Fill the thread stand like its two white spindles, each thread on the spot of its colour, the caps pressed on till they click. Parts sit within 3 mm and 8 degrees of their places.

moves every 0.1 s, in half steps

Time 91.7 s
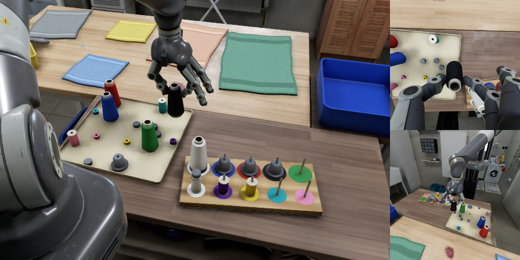C544 R488658457503600500596497473033t500470675i530600674m500526677r470595676e425537399

R589476443498510500500
R589480443498510500500i500496502m500480494
R589480443500512498500
R589480443500512498500
R589482442500512500500
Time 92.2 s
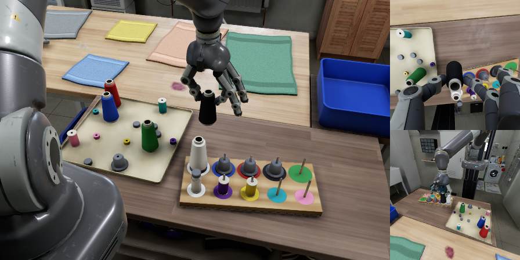C544 R513653441503600499593497463033t500470675i530596676m500527678r470595676e437532399

R589484443500510500500
R589488443498510500500e553500499
R589488443498512500500e553504499
R591492443500512498500e559504498
R591494441500512498500e563504495
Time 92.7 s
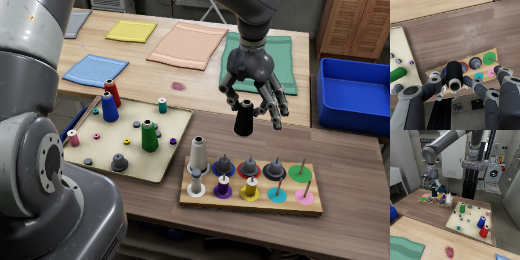C544 R538650426503600498589496454033t500470675i530596676m500527678r470595676e454531398

R591500441500512500500e565510497
R587504444500510500500e567516496
R575514453500508498500e559518496
R559520463500508498500e549520497
R536522477e533520500
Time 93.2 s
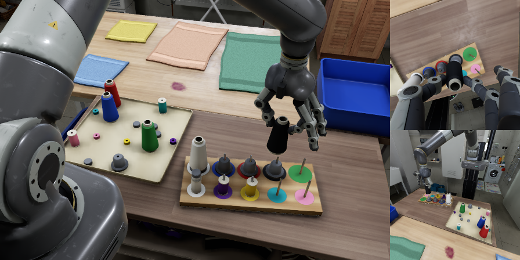C544 R558653413503600498584496446033t500470675i530596676m500527678r470595676e471535397

R518522488e517516502
R505514495e507508502
Re500502502
R500498500502502500500
hold
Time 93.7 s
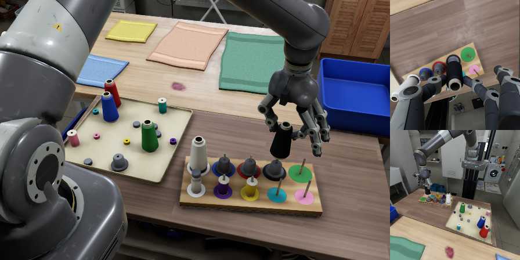C544 R559656412503600498584497445033t500470675i530596676m500527678r470595676e473537397

R500498500500500500500
R498500500
R499512502
R499528502
R500538500
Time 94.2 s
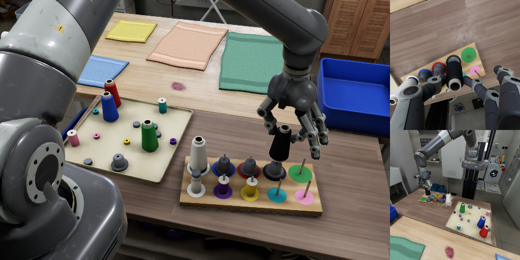C544 R559660412503600498584496446033t500470675i530596676m500527678r470595676e474539398

R500542500
R500540500
R500536500
R500534500
R500532500
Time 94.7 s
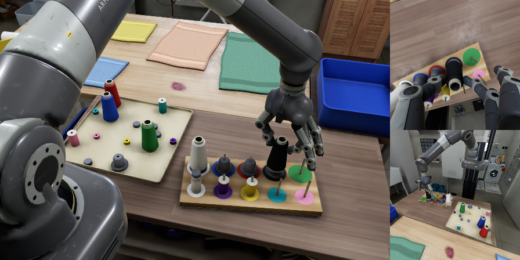C544 R559670412503600498584497446033t500470675i530596676m500527678r470595676e477545399

R500524498
R500516500
R498506500
hold
hold
R500500500
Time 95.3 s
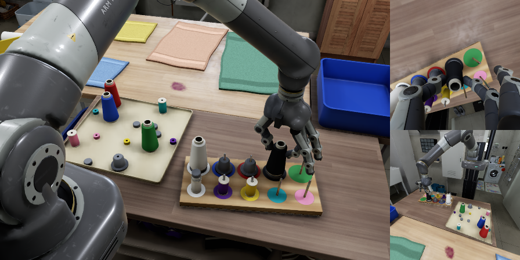C544 R559673412503600498584496446034t500470675i530596676m500527678r470595676e477547400

Rt500510497i500499500m500485495
Rt500503499m500495499
Rt500499500i500501500m500501500
Rt500498500i500501500m500502500
Rt500497500m500503500
hold
Rt500498500
Rt500499500i500514492m500502500r500514493
R500498500t500497500i500517490m500505500r500520489
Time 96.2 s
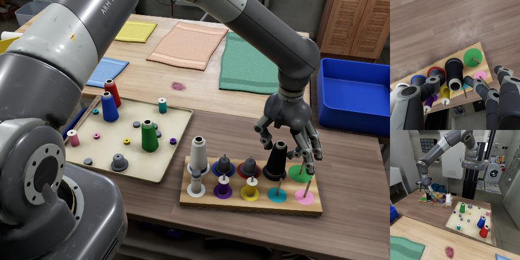C544 R559673412503600498584496446042t500466675i530599675m500531678r470598675e477547400

R500484500t500495501i500516490m500506500r500522486e494494499
R498468500i500515489r500515489e487484499
R484452512t500497500i500512490r500510492e475472498
R471444524t500505500i500510492m500495500r500507494e463466499
R449452543t500504499i500504497m500495499r500503497e448472504
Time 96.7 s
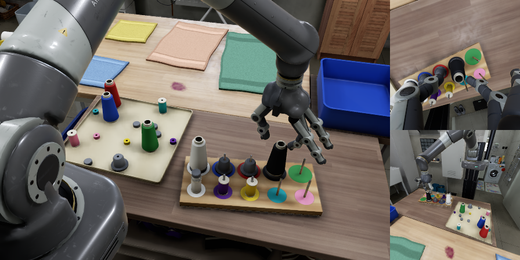C544 R556664415503600499584497446050t500462676i530623658m500536678r470623658e472541399

R434464557500502500500t500508498i500497503m500489497r500497503e436482509
R423476566t500502500i500499500m500497500r500501499
R422486568498502500500t500505499i500499501m500492499r500498502
R422494568t500499501i500503497m500502501r500501499
R421500566500502500500t500499501r500504497
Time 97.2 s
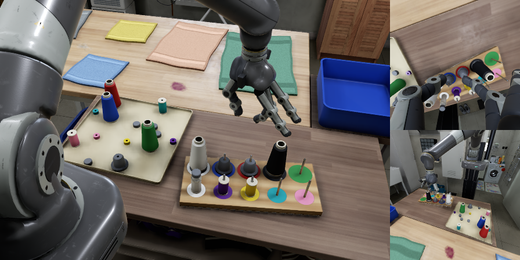C544 R536657432504600498583496444035t500469675i530624658m500526677r470621660e454539402

R419504567m500504501
R419506567500502502500r500502498
R420510569i500503497
R422512568500502500500i500503497e449528510
R421516566i500503497
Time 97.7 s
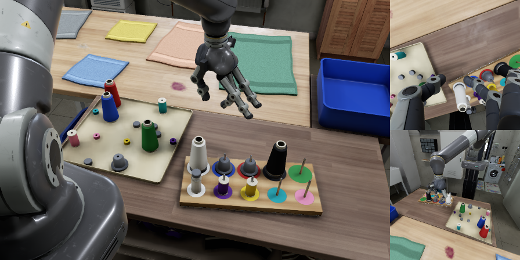C544 R514659451503600498582496442040t500467676i530619662m500530678r470625657e439543404

R421518566i500503497
R423520566500502500500i500503497
R423522566i500503497
R423528566i500503497
R423530566
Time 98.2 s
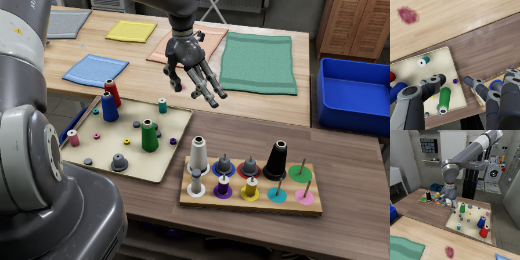C544 R492666469504600497581495442040t500467676i530616664m500530678r470625657e429553406

R425534563502502500500i500505496e475550508
R428538561i500506495e480556509
R440544551502502501500i500506495e489554507
R452544540i500505496
R471538525i500505496
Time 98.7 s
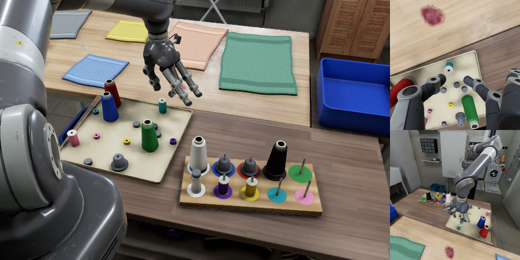C544 R474677484504600497580495440040t500467676i530620661m500530678r470625657e425568408

R487528513i500505496
R495516503
R500506500500500500500
hold
hold
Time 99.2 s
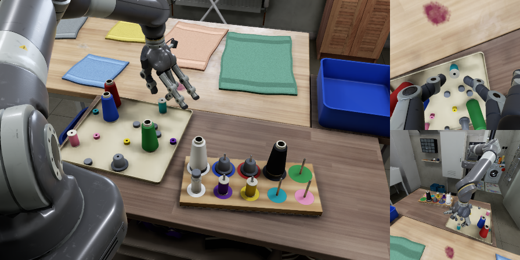C544 R472681486503600497580496440040t500467676i530625657m500530678r470625657e426571409

hold
hold
R500508500
R500518500
R502528500
R502532501
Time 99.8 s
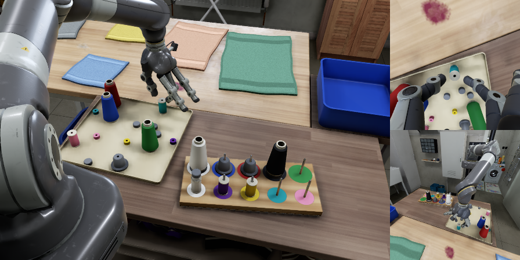C544 R472684486503600497580496440040t500467676i530625657m500530678r470625657e427574409

R502532500
R500526500t500505500m500496500
R498518500m500495500
R500510500t500506500
R500504500t500506500m500495500
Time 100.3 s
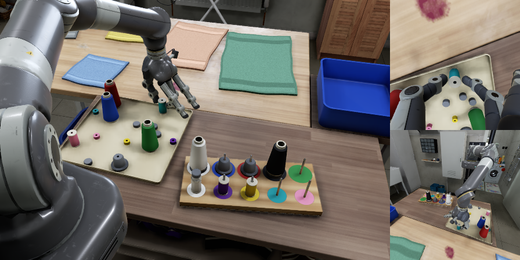C544 R473691486503600497580496440031t500471676i530625657m500526678r470625657e428578409

Rt500505500m500495500
Rt500505500m500495500
Rt500502499m500497499
Rt500506498i500496503m500491497r500495504
Rt500510496i500493506m500484494r500493506
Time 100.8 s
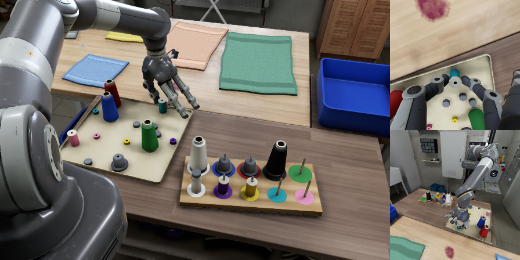C544 R472691486503600497580496440024t500475676i530623658m500523678r470624658e428578409

Rt500511496i500493506m500483494r500493506
Rt500512496i500492506m500483494r500492506
R501498498i500492506r500492506
R503486495i500492506r500492506
R508474490i500492505r500492505
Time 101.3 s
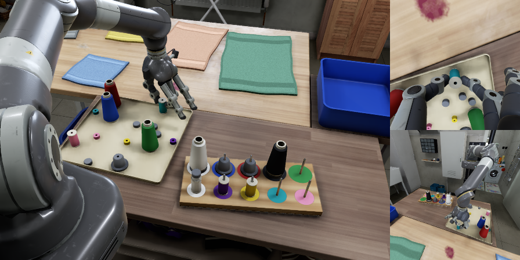C544 R473690485503600497580496440023t500476676i530612667m500522678r470612667e428577409

R523462474i500492505r500492505
R539454458i500493504r500492505
R552452442i500493504r500492504
R560454434e496444491
R563460429i500495502e504450493
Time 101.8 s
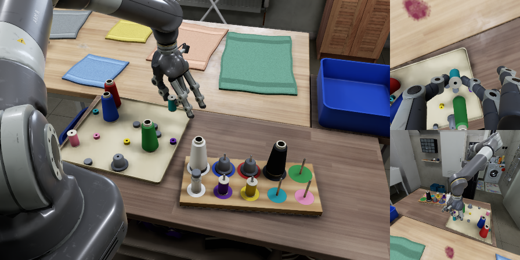C544 R484678473503600498580496440023t500476676i530601674m500522678r470599675e426562408

R565464429r500496502
R567466428i500497501
R567468426i500497501
R567472426
R567474426
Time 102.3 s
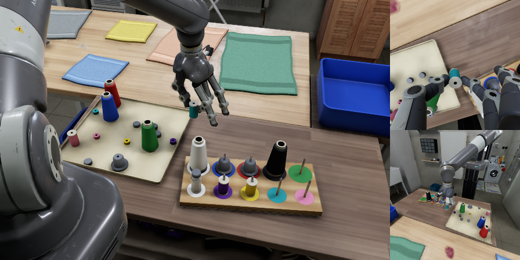C544 R502669453503600498580496440023t500476676i530595676m500522678r470595676e432548405

R569476426
R568476424e535470492
R566478424
R567480426
R569482426
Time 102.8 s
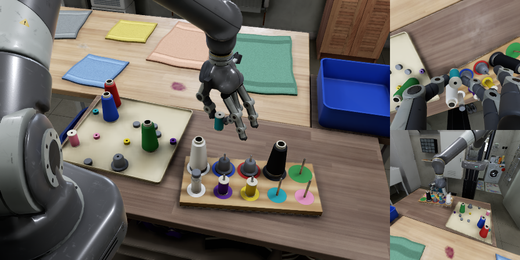C544 R520663433503600498580496440023t500476676i530595676m500522678r470595676e443538402

R570484423
R570484423
R568488424e551486490
R569490426e553490489
R568494424e558492486
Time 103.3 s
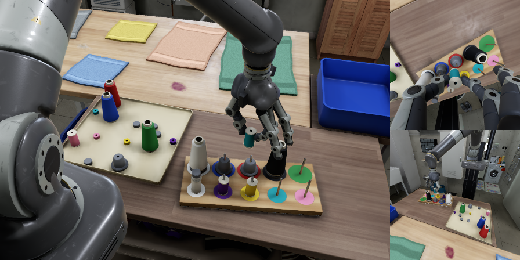C544 R540659412503600498580496440023t500476676i530595676m500522678r470595676e458533399

R568498424e560496485
R567504426
R557512437
R544520452
R526522471
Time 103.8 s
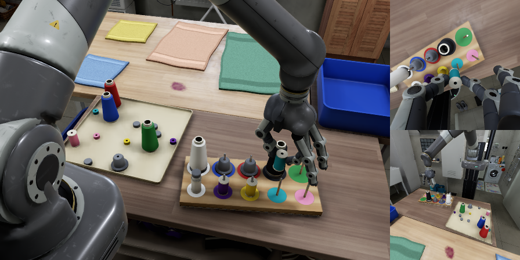C544 R556661394503600497580496440023t500476676i530595676m500522678r470595676e474534395

R511522485
R503514495
hold
hold
R500508498
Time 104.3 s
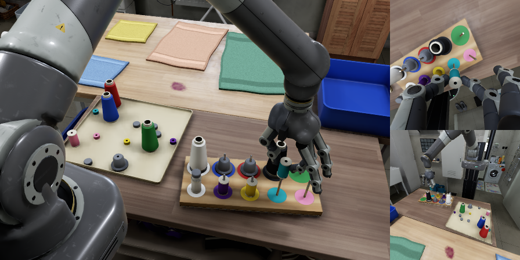C544 R558665392503600497580496440023t500476676i530595676m500522678r470595676e477536395

R500518498
R500518500
R500510500
R500508500
R500512500
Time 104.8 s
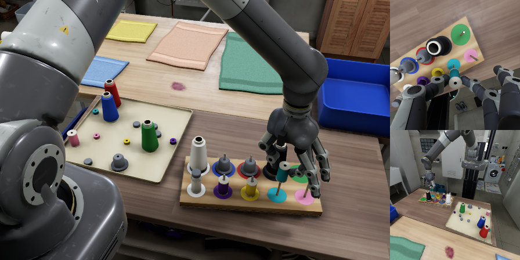C544 R557669392503600497580496440023t500476676i530595676m500522678r470595676e478538396

R500524500
R500534500
R500546500
R500552500
R500550500e509536510
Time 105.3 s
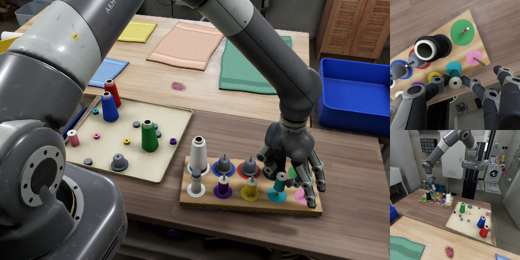C544 R558680392503600497580496440023t500476676i530595676m500522678r470595676e481544397

R500540500
R500528500
R500518500
hold
R500502500
